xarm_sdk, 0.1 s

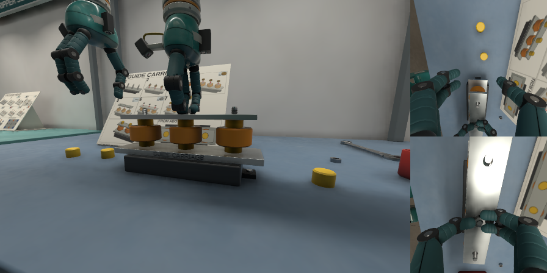R 423 131 99, 1 -1 -100, 99 15 0, 7, tips 0 -13 128, 12 10 129, -12 11 129. L 425 320 154, 1 0 -100, 100 -2 1, 65, tips 0 42 146, 12 -41 147, -12 -41 147. Base. Camera 182 26 99, 95 27 -14, 27 -96 0
right.set_servo_cartesian([423.0, 130.9, 99.2, 179.7, 0.6, 98.4])
right.set_gripper_position(46)
right.move_thumb(0.0, -13.3, 127.9)
right.move_index(11.5, 10.3, 129.4)
right.move_middle(-11.5, 11.0, 128.9)
left.set_servo_cartesian([425.3, 319.7, 153.8, 179.6, -0.1, 88.9])
left.set_gripper_position(441)
left.move_thumb(0.0, 41.6, 145.5)
left.move_index(11.5, -40.9, 146.8)
left.move_middle(-11.5, -40.9, 146.7)
base.move(0.0, 0.0, 0.0)

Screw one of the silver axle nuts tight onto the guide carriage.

right.set_servo_cartesian([425.1, 130.4, 100.2, 179.7, 0.6, 70.9])
right.set_gripper_position(0)
right.move_thumb(0.0, -3.3, 122.8)
right.move_index(11.5, 2.3, 125.4)
right.move_middle(-11.5, 3.0, 125.8)
left.set_servo_cartesian([425.5, 319.7, 153.7, 179.6, -0.1, 88.9])
left.set_gripper_position(443)
left.move_thumb(0.0, 41.3, 145.6)
left.move_index(11.5, -41.5, 146.8)
left.move_middle(-11.5, -41.5, 146.7)
